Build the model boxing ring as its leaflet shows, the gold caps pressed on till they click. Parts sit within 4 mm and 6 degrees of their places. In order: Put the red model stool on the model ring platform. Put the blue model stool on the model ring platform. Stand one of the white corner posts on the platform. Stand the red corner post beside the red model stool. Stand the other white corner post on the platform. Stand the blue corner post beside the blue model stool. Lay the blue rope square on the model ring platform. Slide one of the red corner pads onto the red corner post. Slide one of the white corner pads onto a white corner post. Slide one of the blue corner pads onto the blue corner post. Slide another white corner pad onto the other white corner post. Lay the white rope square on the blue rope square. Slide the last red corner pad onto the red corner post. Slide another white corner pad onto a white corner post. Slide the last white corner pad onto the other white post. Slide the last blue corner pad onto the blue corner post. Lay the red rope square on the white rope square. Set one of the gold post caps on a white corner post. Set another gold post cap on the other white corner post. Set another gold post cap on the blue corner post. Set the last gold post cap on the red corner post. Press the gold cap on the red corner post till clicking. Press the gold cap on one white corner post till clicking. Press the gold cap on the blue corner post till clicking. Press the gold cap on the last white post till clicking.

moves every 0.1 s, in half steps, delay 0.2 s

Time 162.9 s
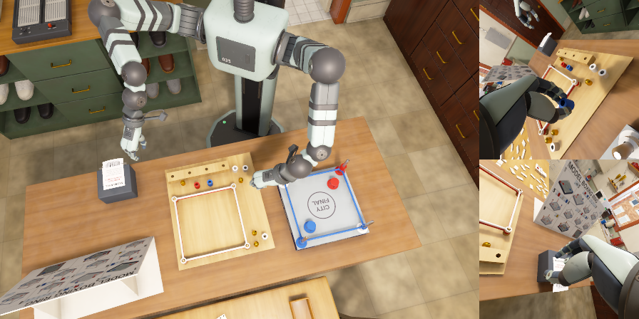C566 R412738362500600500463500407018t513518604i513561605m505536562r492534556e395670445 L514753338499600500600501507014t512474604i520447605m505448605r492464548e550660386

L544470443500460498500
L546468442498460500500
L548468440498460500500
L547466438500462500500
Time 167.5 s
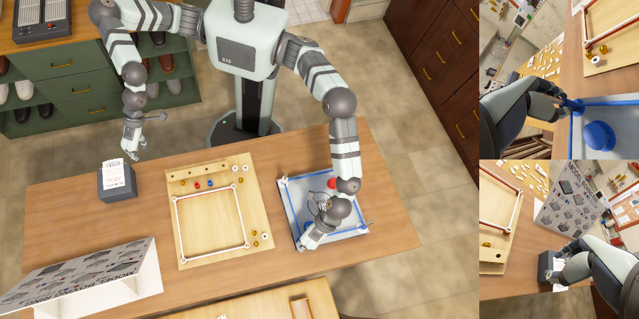C566 R412738362500600500463500407018t513518604i513561605m505536562r492534556e395670445 L547765295499600503563498578015t512474605i520446605m505448605r492464548e563684374

Lt500501500i500498500m500498500
Lt500501500m500498500
L498496502t500505500i500495500m500495500
L498492502t500508500i500493500m500492500r500501504
L499484504
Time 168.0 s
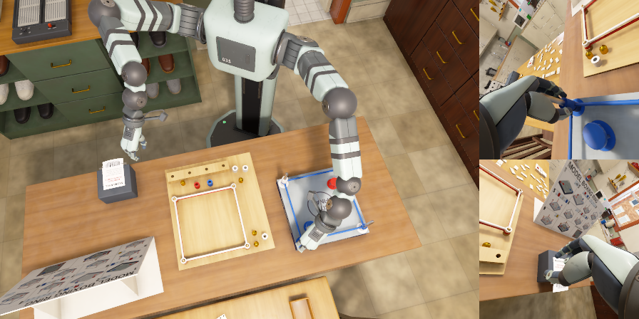C566 R412738362500600500463500407018t513518604i513561605m505536562r492534556e395670445 L547765295499600503563498578019t512476605i520444605m505446605r492464548e563684374

L499472504r500501505
L499448504i500499500r500501504
L498428502r500501504
L493416503500496500500
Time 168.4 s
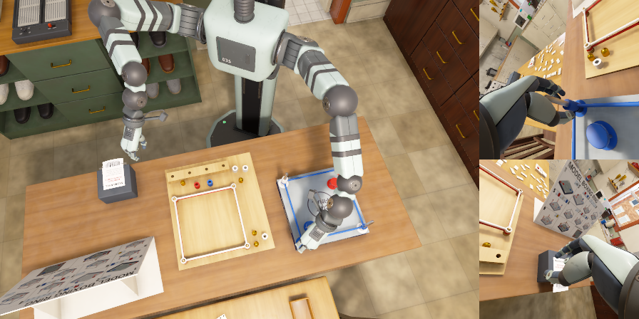C566 R412738362500600500463500407018t513518604i513561605m505536562r492534556e395670445 L547761295499600503563498578033t512483605i520438606m505438605r492465552e563682375

L487420505500492500500
L475434507500486500500
L465454509500478500500
L457472510500470498500
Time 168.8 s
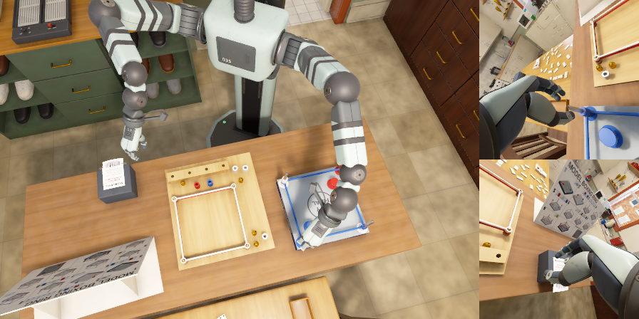C566 R412738362500600500463500407018t513518604i513561605m505536562r492534556e395670445 L544744295499600503558498581033t512484605i520438606m505438605r492466555e561671380

L457484510500464498500
L459494510498464500500
L463502509498464500500
L465514509498464498500
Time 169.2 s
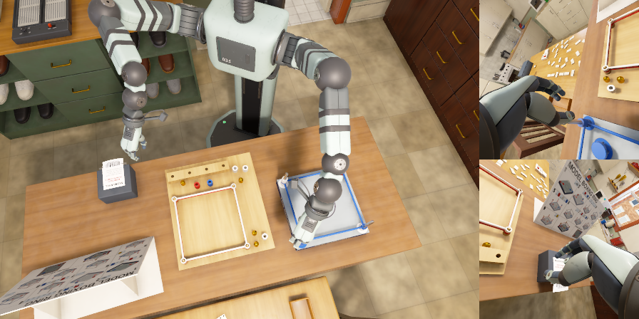C566 R412738362500600500463500407018t513518604i513561605m505536562r492534556e395670445 L537740296499600503540498592033t512484605i520438606m505438605r492466556e555665383

L465524509500464498500
L467542508500464498500
L467556508498466498500
L463576509498466500500
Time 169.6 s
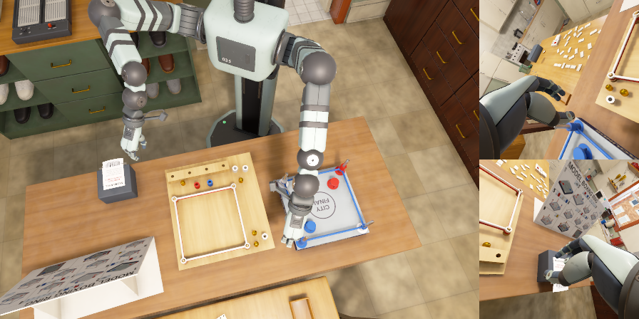C566 R412738362500600500463500407018t513518604i513561605m505536562r492534556e395670445 L529745298499600501512499599033t512484605i520438606m505438605r492466556e542662384

L459586510500466500500
L463586509500470498500
L467572508498478498500
L477552508498486500500
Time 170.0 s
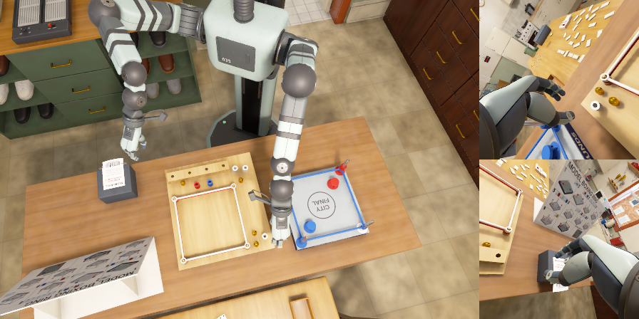C566 R412738362500600500463500407018t513518604i513561605m505536562r492534556e395670445 L520762299500600501488499599033t512484605i520438606m505438605r492466556e531671380

L485532507500492500500
L494514503500496500500
hold
hold
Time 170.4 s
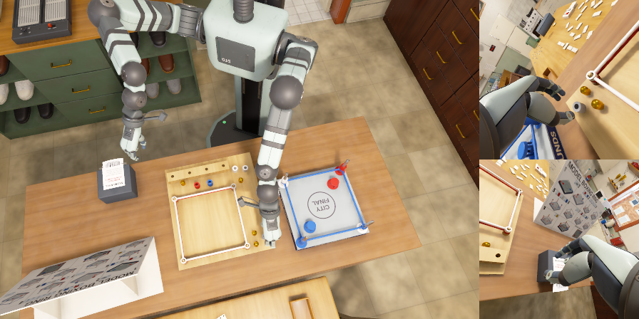C566 R412738362500600500463500407018t513518604i513561605m505536562r492534556e395670445 L517770300500600500480500598033t512484605i520438606m505438605r492466556e526677378

hold
hold
hold
L504496501
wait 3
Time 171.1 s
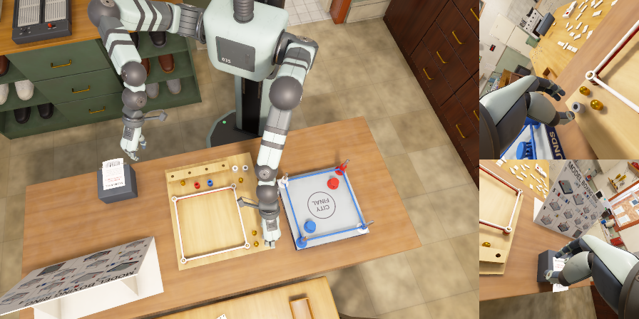C566 R412738362500600500463500407018t513518604i513561605m505536562r492534556e395670445 L517770299500600500480500598033t512484605i520438606m505438605r492466556e526677378

L497510505
L491522508
L493528507
L499526504
L502526502
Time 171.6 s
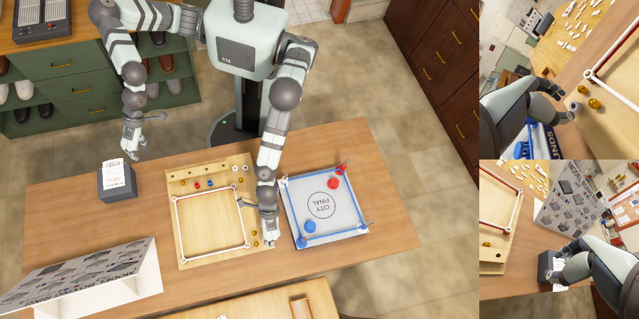C566 R412738362500600500463500407018t513518604i513561605m505536562r492534556e395670445 L516773300500600500481500598033t512484605i520438606m505438605r492466556e526679377

L502524502
L501516504
hold
hold
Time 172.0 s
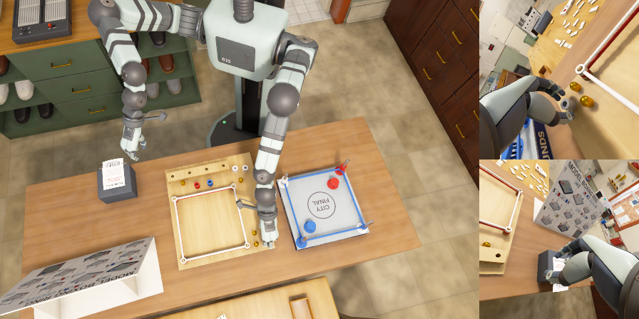C566 R412738362500600500463500407018t513518604i513561605m505536562r492534556e395670445 L516778300500600500481500598033t512484605i520438606m505438605r492466556e525682376

L502498502
Lt500497500i500503500m500501501
L502498500t500494500i500506500m500505501
L502496500t500491500i500509500m500508500
Lt500492500i500506500m500510500
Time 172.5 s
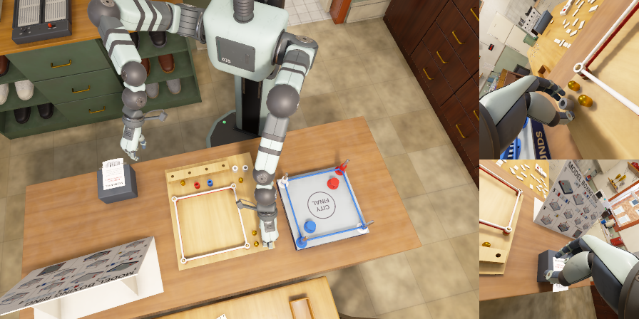C566 R412738362500600500463500407018t513518604i513561605m505536562r492534556e395670445 L516779300500600500481500598033t512483605i520438606m505438605r492466556e525682375

Lt500495500i500506500m500506500
Lt500495500i500505500m500505500
Lt500497499i499502499m500501499
Lt501492497i499503498m500503498r500500498
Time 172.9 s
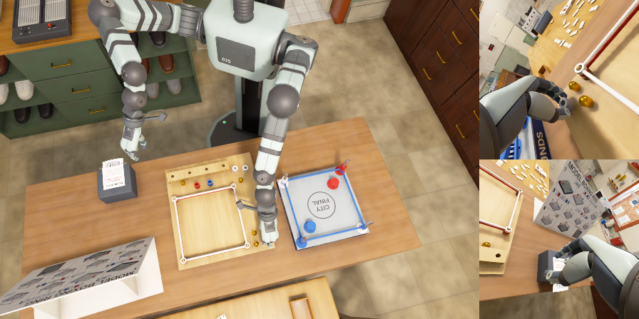C566 R412738362500600500463500407018t513518604i513561605m505536562r492534556e395670445 L516779300500600500480500598017t512475605i520446606m505447606r492466556e525682375

Lt501488496i499505498m500504497
Lr500500497
Li499506499m500505498
L500488502r500500498
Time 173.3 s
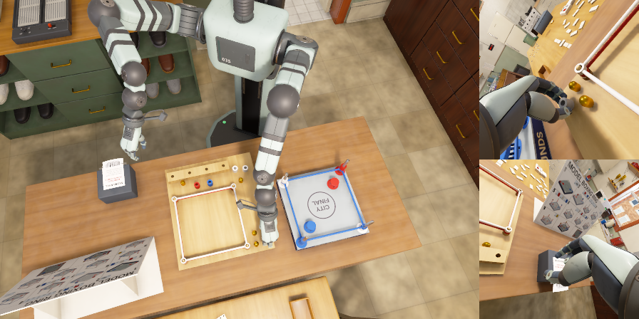C566 R412738362500600500463500407018t513518604i513561605m505536562r492534556e395670445 L516779300500600500480500598014t513474604i520447605m505448605r492466554e525682375

L504474501m500504499r500500498
L515452503
L529432505r500500498
L544416506
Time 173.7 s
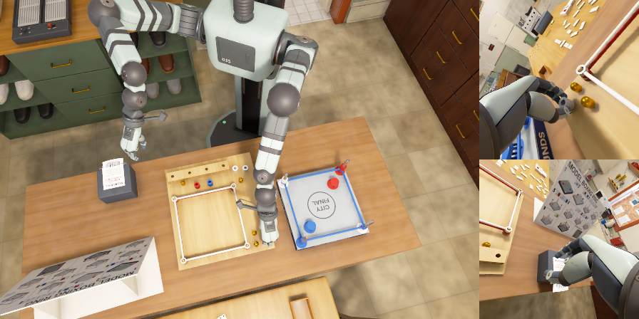C566 R412738362500600500463500407018t513518604i513561605m505536562r492534556e395670445 L516775300500600500481500598014t513474604i520447606m505448605r492466551e526679377

L552410508r500500498
L556410508
L558416507
L567430508r500499498
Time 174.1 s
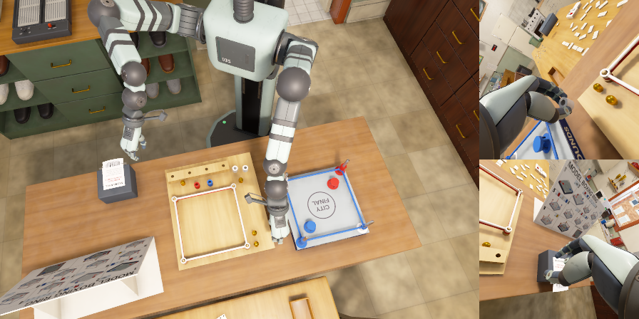C566 R412738362500600500463500407018t513518604i513561605m505536562r492534556e395670445 L524760300500600500481500598014t513474604i520447606m505448605r492466550e532669381

L579446509
L594464511
L602474511
L606480510r500499499
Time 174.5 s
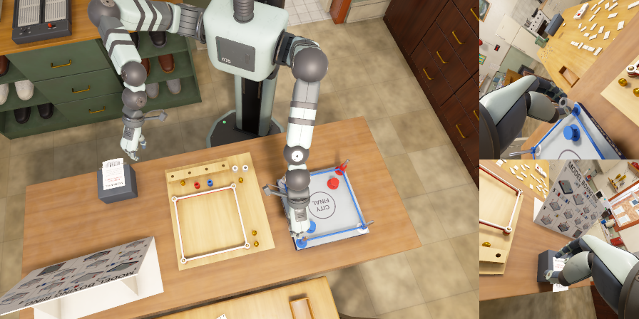C566 R412738362500600500463500407018t513518604i513561605m505536562r492534556e395670445 L540745302500600500481500598014t513474604i520447606m505448605r492465547e544658388

L608480510
L608478512
L606478512
L606478512
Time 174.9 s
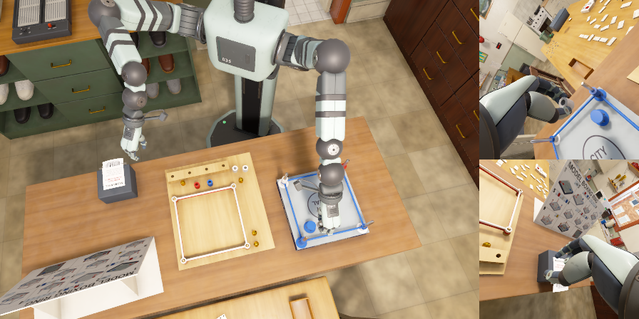C566 R412738362500600500463500407018t513518604i513561605m505536562r492534556e395670445 L563741304500600500481500598014t513474604i520447606m505448605r492464547e558656391

L604480513
L596486512
L585494510
L571512509
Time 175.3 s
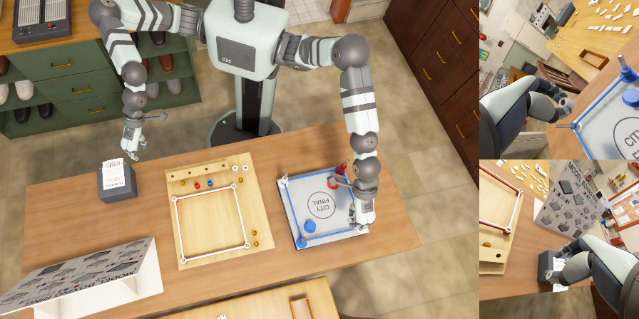C566 R412738362500600500463500407018t513518604i513561605m505536562r492534556e395670445 L585737306499600500481500598014t513474604i520447606m505448605r492464546e569657394

L556528508
L536532507
L519524505
L505512505
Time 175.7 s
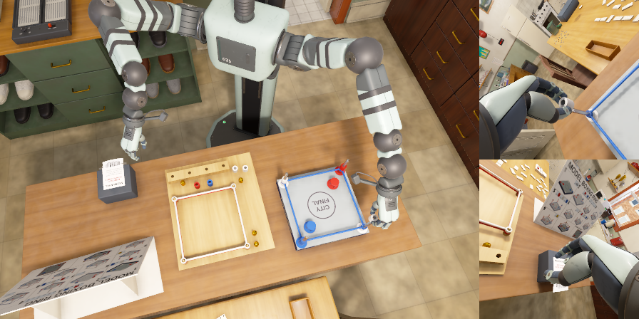C566 R412738362500600500463500407018t513518604i513561605m505536562r492534556e395670445 L598739307499600500481500598014t513474604i520447606m505448605r492464546e575661394

L499502504
hold
hold
hold
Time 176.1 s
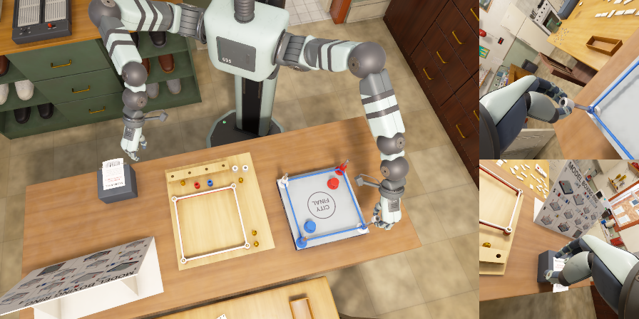C566 R412738362500600500463500407018t513518604i513561605m505536562r492534556e395671445 L601743308500600500481500598014t513474604i520447606m505448605r492464546e577663393

hold
hold
L496498503
hold
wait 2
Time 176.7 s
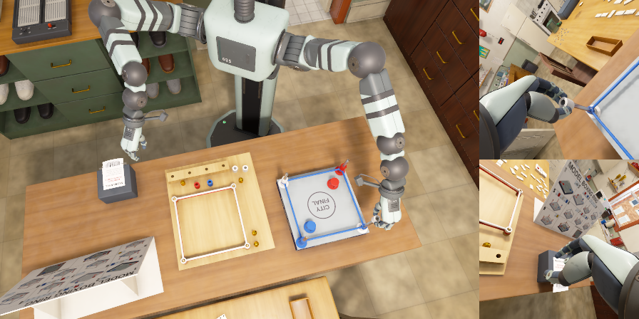C566 R412738362500600500463500407018t513518604i513561605m505536562r492534556e395670445 L601743308500600500481500598014t513474604i520447606m505448605r492464546e577663393

L501500504498500502500
L500502502496498503500
L500502502494498503500
L500504502497500505500
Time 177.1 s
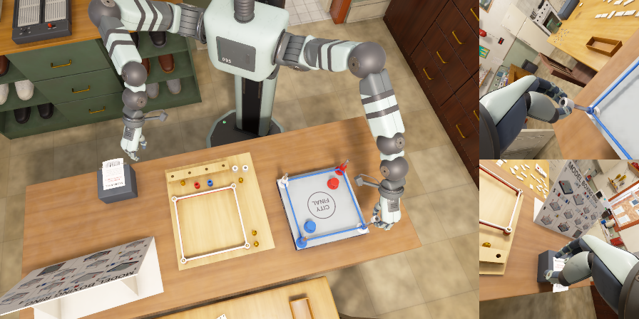C566 R412738362500600500463500407018t513518604i513561605m505536562r492534556e395670445 L601744308499600499481500598014t513474604i520447606m505448605r492464546e577663393

L501508504
L500514502498500500500
L498518502
L499522504t500490497i499507497
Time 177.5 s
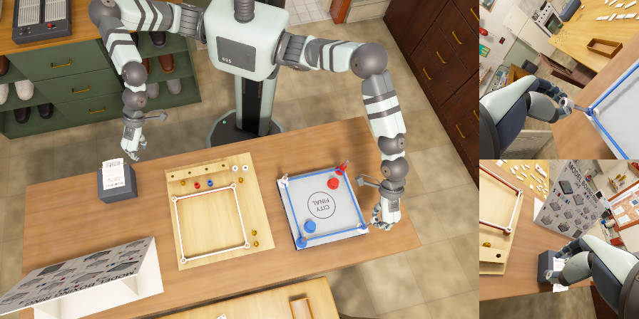C566 R412738362500600500463500407018t513518604i513561605m505536562r492534556e395670445 L601745307496600498480502598014t513474604i520447606m505448605r492464546e579664393

L499530504
L498540502
L498544502
L498544502
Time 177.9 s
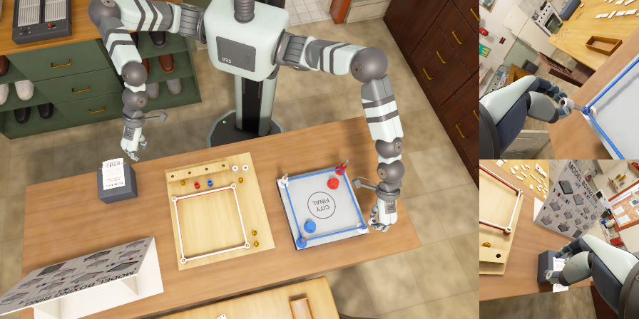C566 R412738362500600500463500407018t513518604i513561605m505536562r492534556e395670445 L601753307497600497480502598014t512474604i520447605m505448605r492464546e580667391

L499544504
L499542504
L499530504
L499516504
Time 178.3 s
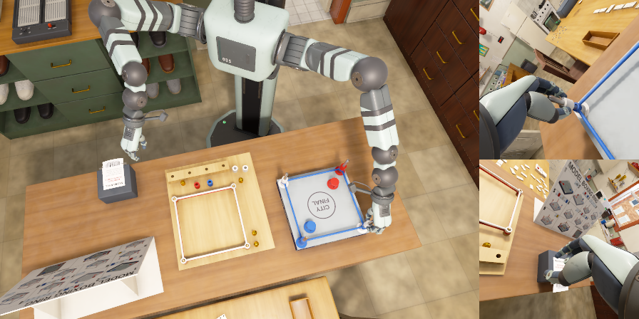C566 R412738362500600500463500407018t513518604i513561605m505536562r492534556e395670445 L601761307497600497480502598014t512474604i520448605m505448605r492464546e581671388

hold
hold
hold
hold
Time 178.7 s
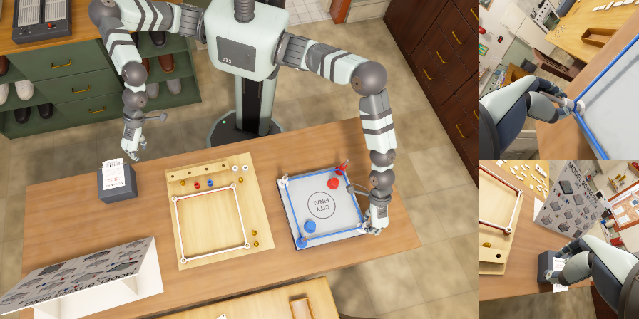C566 R412738362500600500463500407018t513518604i513561605m505536562r492534556e395670445 L601765307497600497480502598014t512474604i520448605m505448605r492464546e582674387

Rt500499500i500501500 L500498502t501493498i499504499m500503499
L500500502t500497500i500502500m500501500
Lt500501500i500499500m500499500
Ri500501500 L499498504
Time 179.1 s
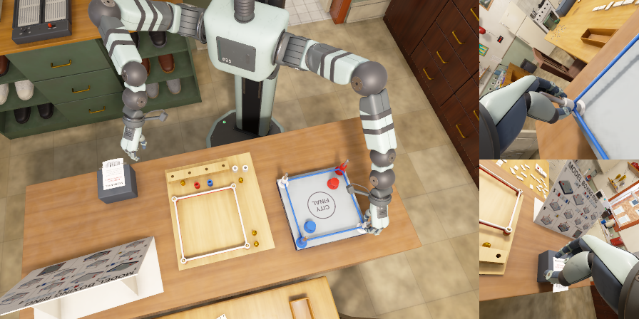C566 R412738362500600500463500407019t513517604i513561605m505536562r492534556e395670445 L601765307497600497480502598014t512474604i520447605m505448605r492464546e582674387

Lt500501500i500499500m500499500
L498496502i500499500m500499500
Lt500503500i500497500m500497500
R500500502 L498492502t500506500i500494500m500493500r500501503
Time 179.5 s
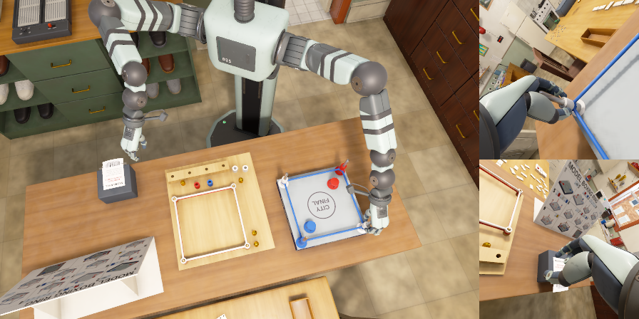C566 R412738362500600500463500407020t513517604i513562605m505536562r492534556e395670445 L601765307497600497480502598017t512476604i520446605m505447605r492464546e582674387

R504506497500500498500 L498482502t501506500r500502505
R508516490497502494500 L498468502r500502507
R518532476494506489500 L498442502
R527546462492508481500 L496420503r500500504
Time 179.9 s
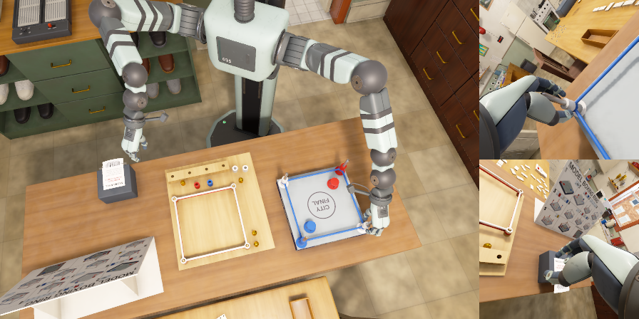C566 R413739361501600500463500407020t513517604i513562605m505536562r492534556e395671444 L601763307497600497480502598028t512481604i520440605m505440605r492466550e581673387

R532558455489510476500 L490412502
R534562453485512472500 L480420502500498502500
R536562453482514469500 L459436500500494502500r500500501
R538562452482514469500 L440456497501490504500
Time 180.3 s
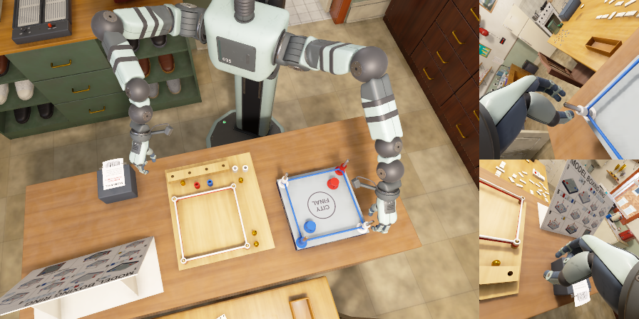C566 R420751351517598491456500410020t513517604i513562605m505536562r492534556e395680436 L599745307496600497480502598030t512482604i520440605m505440605r492466555e578663393

R534560453485512474500 L417480493499486506500
R531556458488508480500 L401498492498480509500
R525540471491506485500 L391506492498476509500
R515524485494504491500 L387506493498472509500
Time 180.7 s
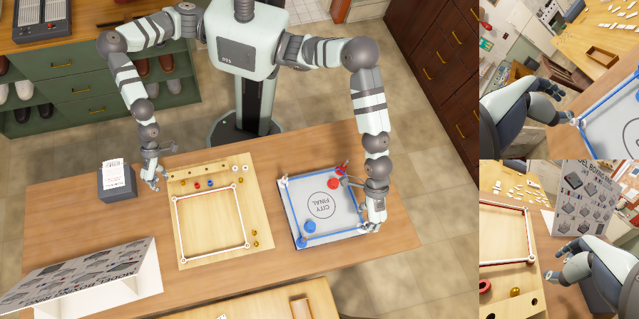C566 R428762342533592481449500414020t513517604i513562605m505536562r492534556e396689431 L586740306493600496472502596030t512482604i520440605m505440605r492466555e572659394

R507508495 L385506495496470511500
L385506495494468511500
L385506493494466511500
L387508493494466511500
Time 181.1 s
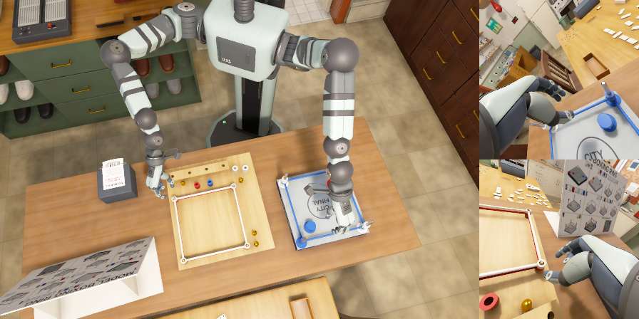C566 R431767338537590477447500415020t513517604i513562605m505536562r492534556e397695428 L559742303487599491450501586030t512482604i520440605m505440605r492466555e554657390

L389514493492468512500
L391522494492468510500
L395538493493470507500
L401552494493474507500
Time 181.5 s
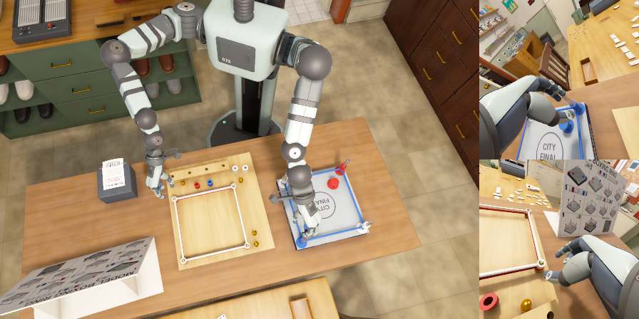C566 R431767338537590477447500415020t513517604i513562605m505536562r492534556e397695428 L535745301482597482430501572030t512482604i520440605m505440605r492466555e538661386

L405560494493478507500
L407560493493480505500
L413556494495482505500
L424550496494486503500
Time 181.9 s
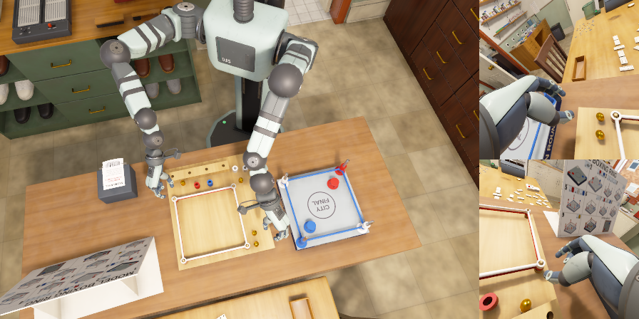C566 R431767338537590477447500415020t513517604i513562605m505536562r492534556e397695428 L515757299482595475419500559030t512482604i520440605m505440605r492466555e522673381

L445534498496492503500
L467520500498496502500
L488508500
hold
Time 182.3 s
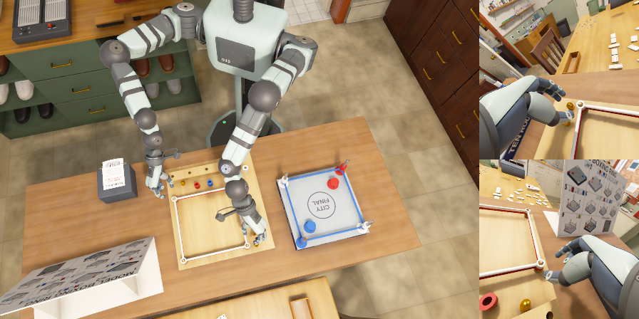C566 R430767338537590477447500415020t513517604i513562605m505536562r492534556e397694428 L502765297482594471415500553030t512482604i520440605m505440605r492466555e513684380

hold
hold
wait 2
L505498503
hold
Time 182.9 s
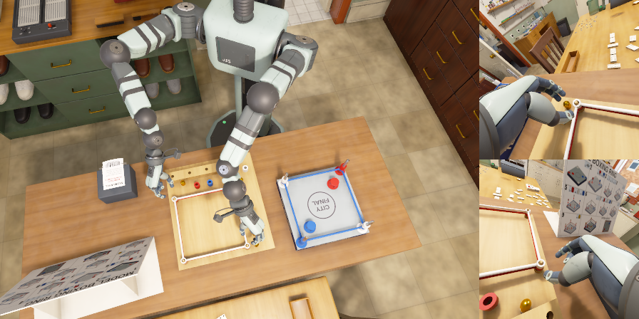C566 R430767338537590477447500415020t513517604i513562605m505536562r492534556e397694428 L501766297482594471415499553030t512482604i520440605m505440605r492466555e512686380

L505498503
hold
hold
hold
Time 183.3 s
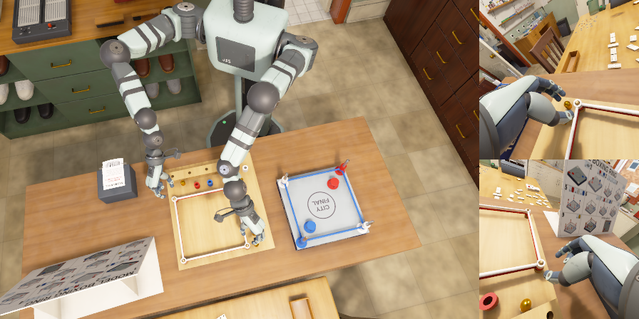C566 R431767338537590477447500415020t513517604i513562605m505536562r492534556e397695428 L502766297482594471415499553030t512482604i520440605m505440605r492466555e512685380

R506508491 L500508490
R511518482500500502500e518522478 L500518480
R513522483e517524481 L501522482
R511518492 L498520490
R509520496 L497522496
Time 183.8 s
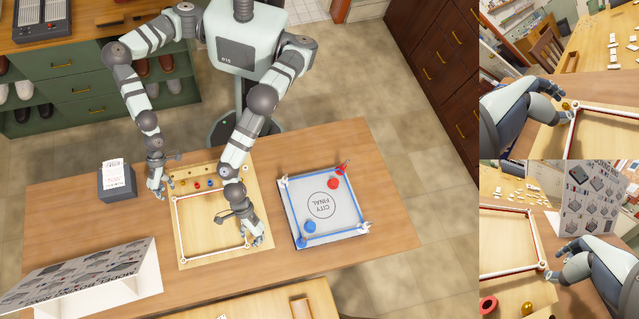C566 R431769336537590477447500415020t513517604i513562605m505536562r492534556e399696426 L502768295482594471415500553030t512482604i520440605m505440605r492466555e512689379

R512526498 L495526497
R512524498 L497524496
R507516497 L498518498
R506506499 L500508500
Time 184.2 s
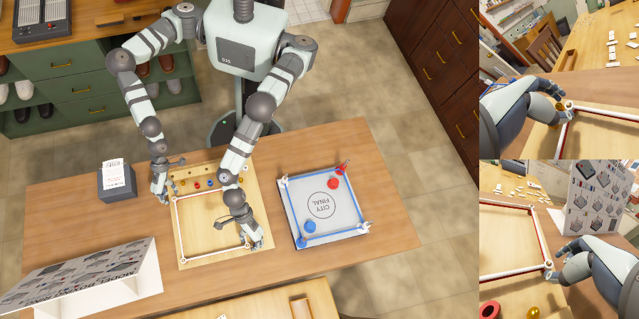C566 R434774334537590477447500415020t513517604i513562605m505536562r492534556e401700423 L501773293482594471415499553030t512482604i520440605m505440605r492466555e511695378

hold
hold
hold
Rt500501500i500499500 L503500504t500498500i500502500m500502500
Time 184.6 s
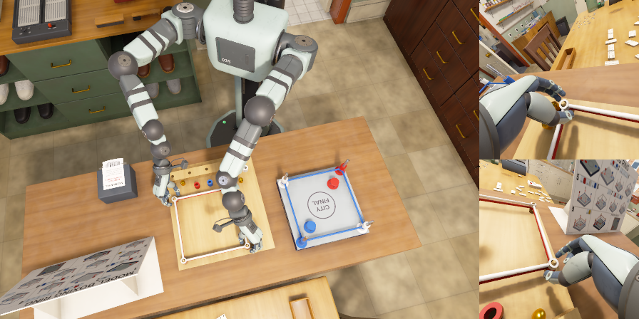C566 R435776333537590477447500415020t513517604i513562605m505536562r492534556e402701422 L500776292481594471415499553030t512482604i520440605m505440605r492466555e510698377

Rt500505500i500496500 L503502504t500495500i500505500m500505500
Rt500508500i500492500 Lt500491500i500508500m500509500
Rt500511500i500490500 Lt500490500i500506500m500505500
Rt500503500i500495500 Lt500496500i500505500m500505500
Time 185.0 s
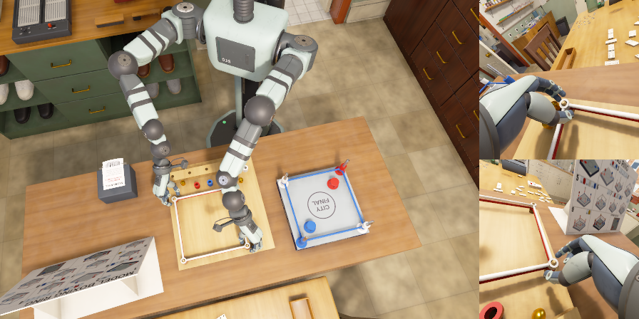C566 R435776333537590477447500415018t513518604i513561605m505536562r492534556e402701422 L500776292481594471415499553027t512480604i520441605m505441605r492466555e510698377

Rt500504499i500496499m500500499r500500499 Lt500498500i500505500m500504500
Rt500506498i501494498m500500497r500500497 Lt500497499i499502499m500503499
Rt500504499i500498499 Lt501492498i499503499m500504498r500500498
Ri500498500m500500497 Lt501491497
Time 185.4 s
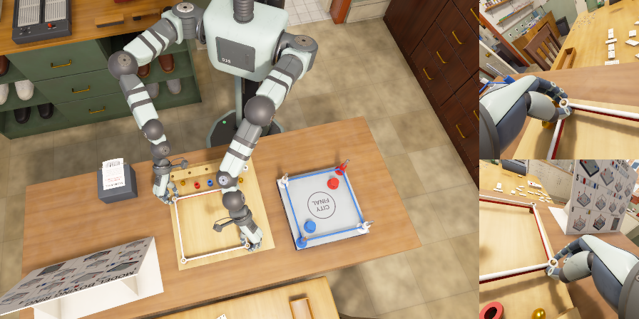C566 R435776333537590477447500415008t513525604i513554605m505536561r492534555e402701422 L500776292482594471415499553014t512475605i520448606m505448606r492466555e510698377

Rm500500498r500500498 Lt501490497i499504499m500505498r500500497
Lt501491498
Ri501496499 L503496504t501492498i499505499r500500498
R501490504 L503490504r500500498
R503480504 L503480504
R506462501t501504499 L505464503r500500498
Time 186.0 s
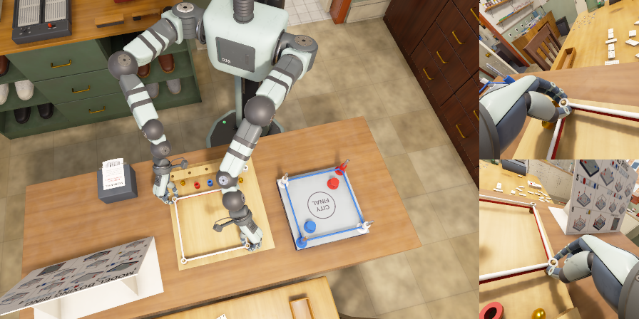C566 R435776333537590477447500415007t512526604i513554605m506536558r492534551e402701422 L500776292482594471415499553013t513473604i520448605m505448605r492466552e510698377

R513450502 L513448502
R530440498 L531440502r500500498
R548440497 L547438499
R560440497 L558440497
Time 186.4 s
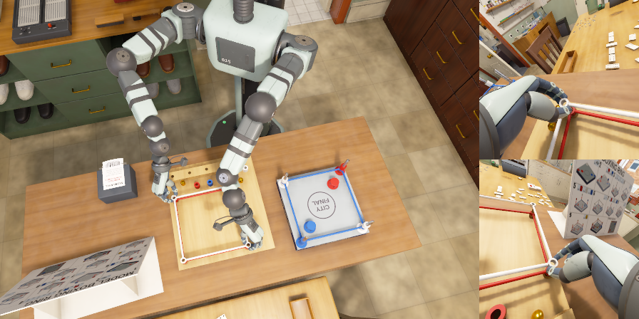C566 R436768333537590477447500415006t513526604i513553605m506536558r492534551e403695423 L502768292482594471415500553013t513473604i520448606m505448605r492466550e513690378

R564440496 L564440496r500499499
R564440496 L564440496
R562440496 L560440497
R554446496e538484485 L553448498
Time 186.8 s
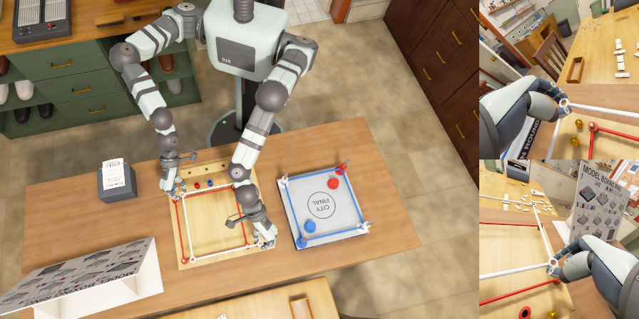C566 R446757332537590477447500415006t513526604i513554605m506536558r492534551e408689421 L512757291482594471415499553013t513473604i520448606m505448605r492466549e519681379

R544456498e532488488 L545456500r500499499
R530472498t501505499i500495499m500501499r500501499 L531470500500500498500
R518482501m500501498r500501498 L516478501
R508490500 L507490503
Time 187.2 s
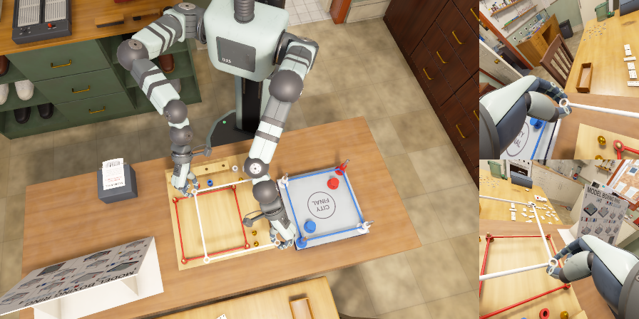C566 R458746331536590477447500415006t513526604i513554605m506536558r492534551e416684418 L524746290481594471415499553013t513473604i520448606m505448605r492465548e526672380

hold
hold
hold
B498502500
